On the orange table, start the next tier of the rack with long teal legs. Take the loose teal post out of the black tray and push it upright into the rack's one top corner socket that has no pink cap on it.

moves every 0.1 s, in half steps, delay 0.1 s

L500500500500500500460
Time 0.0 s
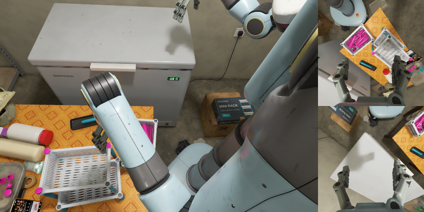C558 R537624446500600500430500429104e591594393 L474641309501600500430500428104e520602247

R506504498 L497502505499498498460
R513512496502500501500 L492504515501494496460
R529528494507500504500 L480510531502484491460
R549544488512500505500 L465516552500474485460
R567554481515500508500 L455518569500468484460
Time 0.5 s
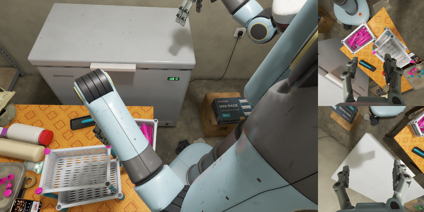C558 R542628445498600504430501429104e595597391 L471643314506600500437504422062e518603252

R580560473517498510500 L449516579498462484472
R585554463519496509500 L447512584492458488500
R586542457519496509500 L443508587489456491500
R585528449520492511500 L443504587487456497500
R581516442518490512500 L445502584485458504500
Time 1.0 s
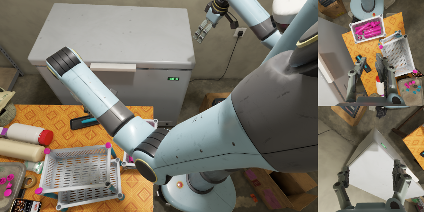C558 R561641438489598519431507428104e623608374 L458647333519598499466506406026e505600281

R577498433518488512500 L447498584486458510500
R571484426516484512500 L445496586487460514500
R560474425514484513500 L442494589491462519500
R547470431512486513500 L440492590494464524500
R530472446507488510500 L443492587501466527500
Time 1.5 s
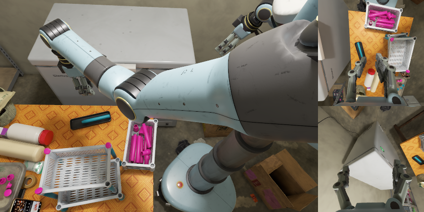C558 R583639418473591533440511421104e658603354 L441647359512599492507492401026e494586308

R517480464504492505500 L448490581508470527500
R507490481501496502500 L458492564510478522500
R502496493501498502500 L472494541508486514500
L485496521507492509500
hold
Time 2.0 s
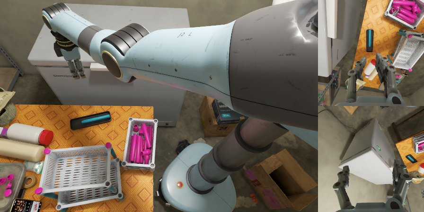C558 R586635411467588534444511418104e670596347 L431645375496600497529498404026e489569323

L498500501
hold
hold
R501502502 L500502500
R502508499e501508502 L500508500e499502502
R502514499e501516502 L500514500e499512502
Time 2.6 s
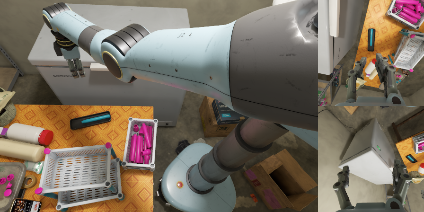C558 R586635411467588534444511418104e670596347 L430645376495600499530500404026e489569323

R500522500e501524502 L500522500e500524500
R500528500e501532502 L500528500e500530500
R500536500e500538500 L500536500e500538500
R502542499e499542498 L500542500e498540501
R500548500e497542497 L499548498e499538502
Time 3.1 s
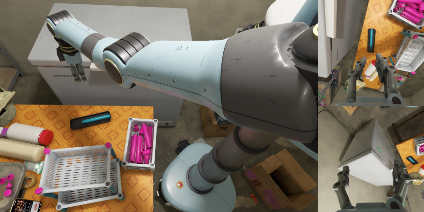C558 R586642411467588534444511418104e671603347 L430652376495600499530500404026e489576323

R500550500e496540495 L500550500e497532503
R500544500e499540496 L500544500e497534503
R501540498e500540500 L500538500e500540500
R501538498e500540500 L500538500e500544500
R502540499e501542502 L500540500e500542500
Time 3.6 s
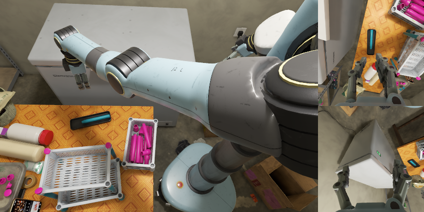C558 R586654411467588534444511418104e670614347 L430664376495600499530500404026e488586324

R500542500e501542502 L500540500e500544500
R500542500e498542501 L500542500e500544500
R500540500e498542501 L501540498e500544500
R502538499e501540502 L499538498e502544499
R502540499e500540500 L500540500e500542500
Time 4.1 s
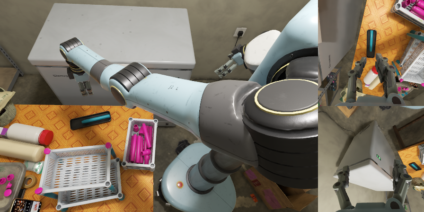C558 R586665411467588534444511418104e670625347 L430675376495600499530500404026e488598324

R499540498e500540500 L500540500e500542500
R500538500e498540501 L500538500e500544500
R500538500e499540502 L502538499e502546499
R502538499e501540502 L502540499e502544499
R502538499e501540502 L500540500e500544500
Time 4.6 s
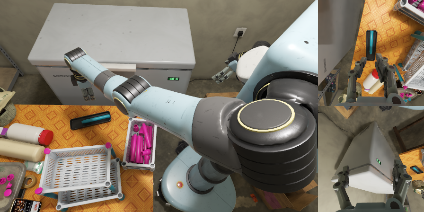C558 R586677411467588534444511418104e670635347 L430687376495600499530500404026e488610323

R500538500e501540502 L500538500500500500500e500546500
R500542500e498542501 L499540498e500546500
R500540500e498540501 L501542498e501548498
R501538498e501540502 L502540499e501548498
R501540498e501540502 L500540500e502548499
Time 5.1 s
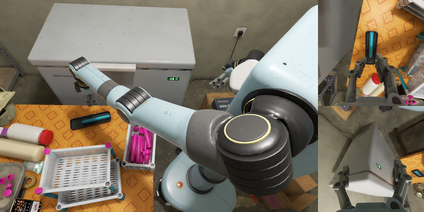C558 R586688411467588534444511418104e671646347 L430698376495600498530500404026e489622323

R500542500e501542502 L500542500e500548500
R500542500e499542502 L500542500e502550499
R500542500e499542502 L500542500e502550499
R500542500e501540502 L500542500e502550499
R500542500500500500500e501540502 L500542500e502550499
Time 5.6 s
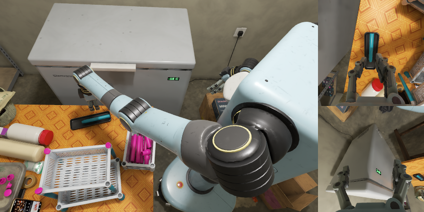C558 R586699411467588534444511418104e671657347 L430710376495600498530500404026e489636323

R502540499e501540502 L500540500e501552498
R500540500e501540502 L501542498e501552498
R500540500e501538502 L501540498e501550498
R500538500e501536502 L500538500e500548500
R502536499e501536502 L500536500e500548500
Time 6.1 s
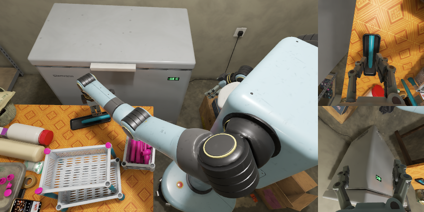C558 R586711411468588534444511418104e671668347 L430721376495600498530500404026e489650322

R499534498e501536504 L500534500e502550499
R499530498e504536507 L500528500e501552498
R500522500e504528507 L500520500e502540499
R500512500e501516504 L500512500e500522500
R500504500
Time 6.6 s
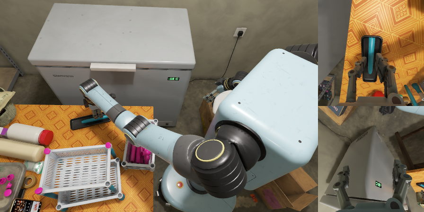C558 R586719411468588534444511418104e672677349 L430729376495600498530500404026e490663322

hold
hold
hold
hold
L500504500
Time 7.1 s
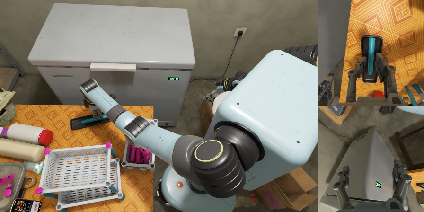C558 R586720411467588534444511418104e672677349 L430730376495600499530500404026e490663322

L498510499
L495518497
L495524497500502500500
L497526497
L498524499
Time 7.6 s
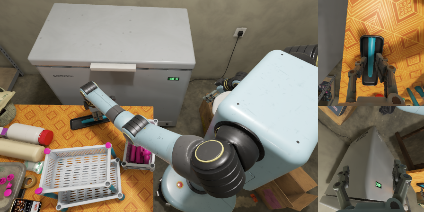C558 R586720411467588534444511418104e672677349 L429734375495600498529500404026e489662322

L498522501
L500520500
L500518500
L500516500
L500510500
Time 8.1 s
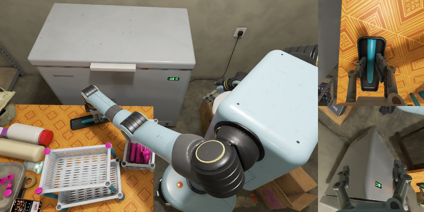C558 R586720411467588534444511418104e672677349 L429740375495600498529500404026e487659324

L500508500
hold
hold
hold
R500500500
L500504500501500502474
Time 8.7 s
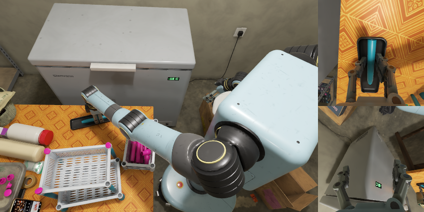C558 R586720411467588534444511418104e672677349 L429741375495600498529500404026e486656325

hold
hold
hold
hold
hold
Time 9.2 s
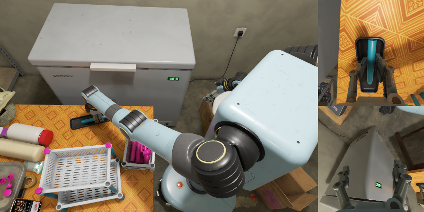C558 R586720411467588534444511418104e672677349 L429741375495600498529500404018e486657325

L502500499
L502496499
L499484498
L499470498
L499462498
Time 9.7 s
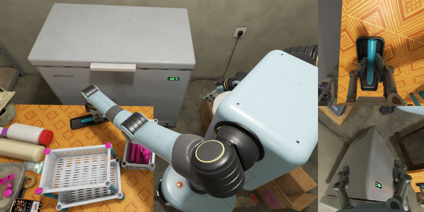C558 R586720411468588534444511418104e672677349 L429740375494600499529500404018e487659324

L502458499
L500460500
L502472499
L500484500
L500494500
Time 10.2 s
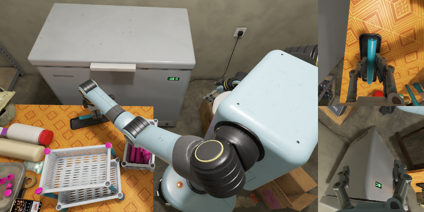C558 R586720411467588534444511418104e672677349 L429730375494600499529500404018e489663322

hold
hold
R500494500 L500492500
R500480500e500484500 L500478500e500478500
R500464500e498468499 L500462500e498456501
R500458500e497460497 L500454500e498444501
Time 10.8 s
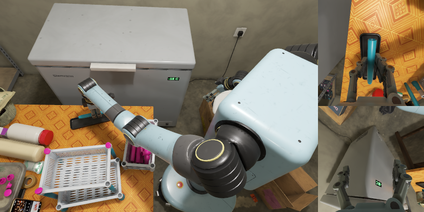C558 R586718411467588534444511418104e672676349 L429727375495600498529500404018e489662322

R502462499e499462496 L502462499e498450501
R502474499e499472496 L502476499e498464501
hold
hold
hold
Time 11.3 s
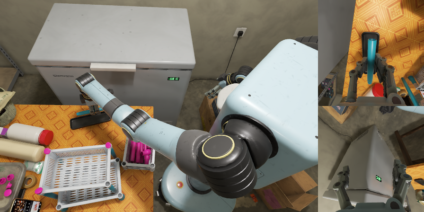C558 R586710411468588534444511418104e671668348 L429719375495600498529500404018e489650322

L500498500
hold
L499498498500502500500
L500490492496508499500
L499480482490516501500
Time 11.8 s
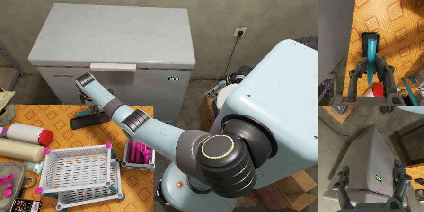C558 R586710411467588534444511418104e672668348 L429719375495600498527500404018e489651322

L497466468481528505500
L498456455475538507500
L497450447469544507500
L496446441465546508500
L496446441463544508500
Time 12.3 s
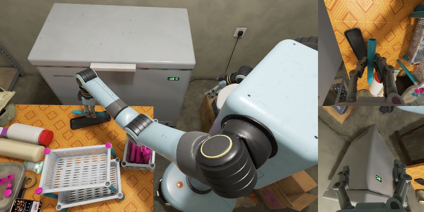C558 R586710411468588534444511418104e672668349 L428708364486597481496480402018e492655320

L496446441463542508500
L498446440461542509500
L501448437458542508500
L502448433456540506500
L505448430454538505500
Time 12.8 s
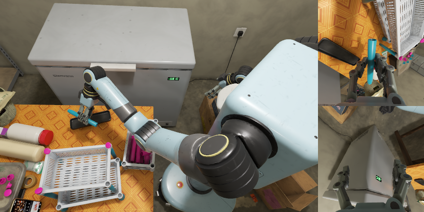C558 R586710411468588534444511418104e672668349 L428694348467585459462448423018e500663317

L509448429453536503500
L513450430450532500500
L517452429446528494500
L521454428445526490500
L526456428445524489500
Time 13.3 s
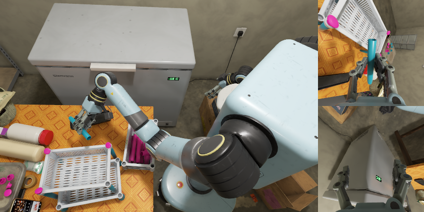C558 R586710411468588534444511418104e672668349 L431680329452563439443425467018e510671312

L529460432446520486500
L529462434445516482500
L532464435444514478500
L535466438445510474500
L536468442446508472500
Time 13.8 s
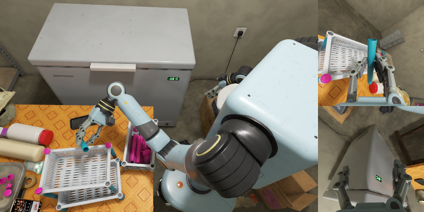C558 R586710411468588534444511418104e672668349 L438671312448540424429430511018e521677304

L535472447450506469500
L535478448451502468500
L536480450453500466500
L537482454454498463500
L536486457457496464500
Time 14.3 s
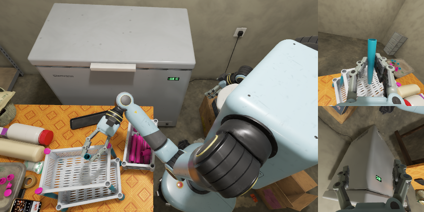C558 R586710411467588534444511418104e672668349 L449663297454517413413471541018e529681296

L530488465462496469500
L520492476475496476500
L513496486485496485500
hold
L501500498498500499500
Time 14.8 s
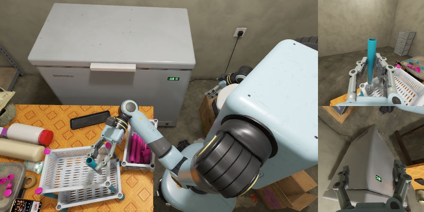C558 R586710411467588534444511418104e672668349 L455661290459505409409501541018e534683290

hold
L500498500
L500500500
L503504495
L506508490
L510514483
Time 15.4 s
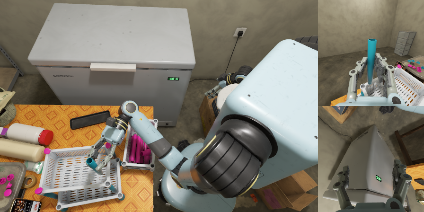C558 R586710411467588534444511418104e672668348 L455662289459504409409502542018e534683289

L514522477499500498500
L516524475
L514522477499500498500
L510516483
L506508490
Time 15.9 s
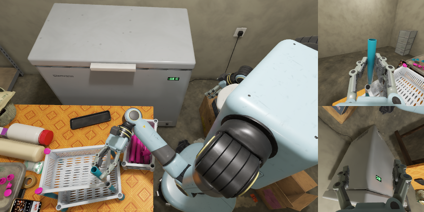C558 R586710411467588534444511418104e672668349 L459667284458504409409503542018e538684282

hold
hold
L500500500
L500504500
L502508501
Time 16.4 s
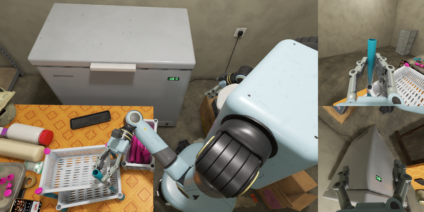C558 R586710411467588534444511418104e672668349 L460668282458504409409503542018e539684281

L502508501
L502508501
L501510502
L501510504
L503510503
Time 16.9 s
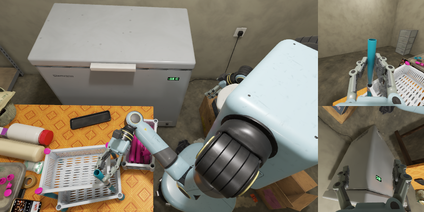C558 R586710411467588534444511418104e672668348 L460671283458504409409503542018e540684281

L502508501
L500508500
L499508498
L499508496
L499506496
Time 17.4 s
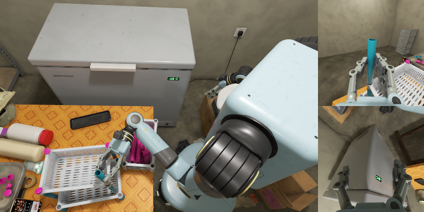C558 R586710411467588534444511418104e672668348 L460673283458504409409503542018e540684281

L499506496
L499506496
L499506498
L500506500
L500504500
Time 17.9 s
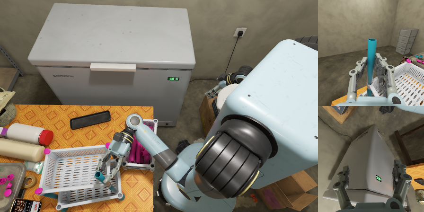C558 R586710411467588534444511418104e672668349 L460675282458504409409503542018e540684280

L500502500
hold
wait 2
L500502500
L500504500
L502506499
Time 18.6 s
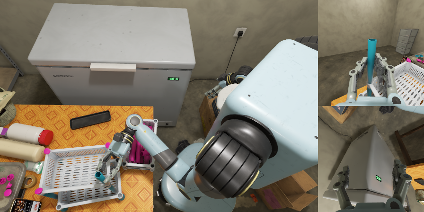C558 R586710411467588534444511418104e672668349 L460676282458504409409503542018e540684280

L502506501
L501506502
L500506500
L499508498
L500508500
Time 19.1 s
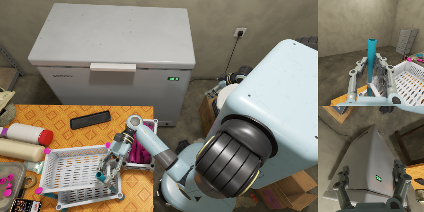C558 R586710411467588534444511418104e672668348 L460677283458504409409503542018e541684280

L500510500
L500512500
L499514498
L499516498
L498502499501500498500
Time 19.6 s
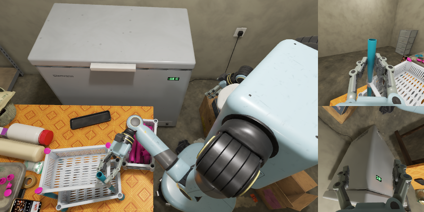C558 R587710411467588534444511418104e672668348 L460678283458503409409502542018e540684280

hold
L500502500
hold
L500502500
hold
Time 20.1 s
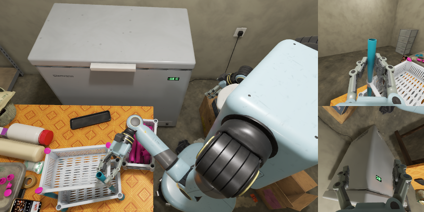C558 R587710411467588534444511418104e672668348 L460678283458504409409503542018e541684280

hold
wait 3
L502500499
L500498500
L498496501501500498500
L496494501499500496500
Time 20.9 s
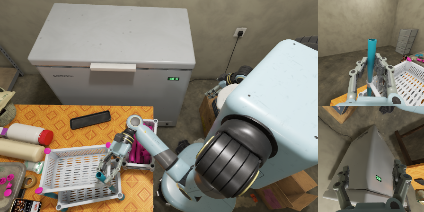C558 R586710411467588534444511418104e672668349 L460678283458504409409503542018e541684280

hold
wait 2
L502502499500500500500
L504504499
L503506497
L501506498
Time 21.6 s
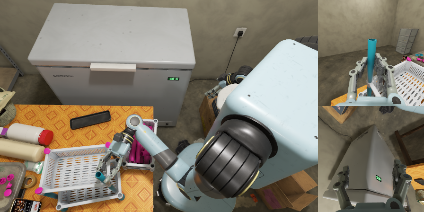C558 R586710411467588534444511418104e672668349 L460677283458504409409504542018e540684280

hold
L500504500502500499539
L500506500
hold
hold
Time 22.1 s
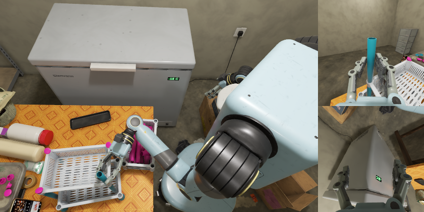C558 R586710411467588534444511418104e672668348 L460678283458505409409503542025e541684280

hold
hold
L501498502
L504498507
L506494515
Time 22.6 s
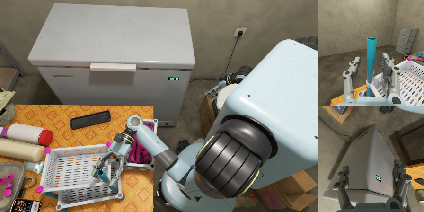C558 R586710411467588534444511418104e672668348 L460678283458505409409503542057e541684280

L509486524
L509476533
L499458534
L485442529
L471436529
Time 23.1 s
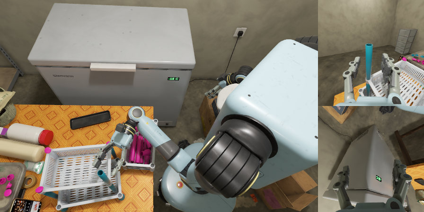C558 R587710411467588534444511418104e672668348 L461671290458505409409503542057e542683288

L461438532
L457442533
L459448530498500501500
L469460523
L479474514
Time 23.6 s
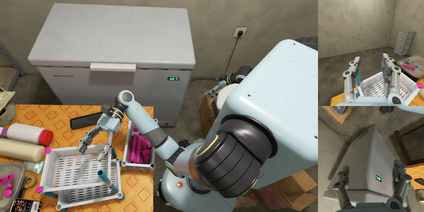C558 R586710411467588534444511418104e672668348 L451656299459505409409503541057e529681299

L490488507
L496496501
hold
hold
L502500499
hold
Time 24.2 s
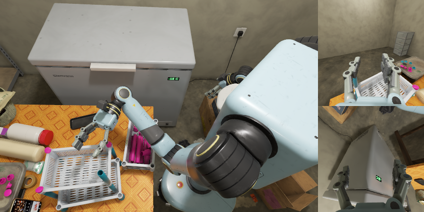C558 R586710411467588534444511418104e672668348 L449653300458504409409503542057e526679301

hold
hold
hold
hold
hold
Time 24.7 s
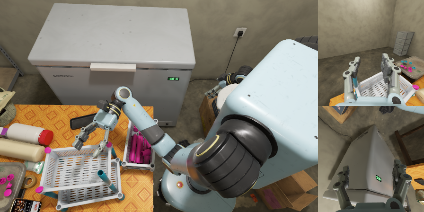C558 R586710411467588534444511418104e672668349 L449653300458504409409503542057e526680301

hold
hold
hold
hold
hold
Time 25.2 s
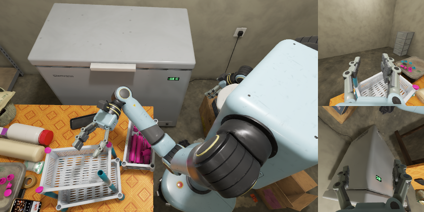C558 R586710411467588534444511418104e672668349 L449653300458504409409503542057e526680301

done
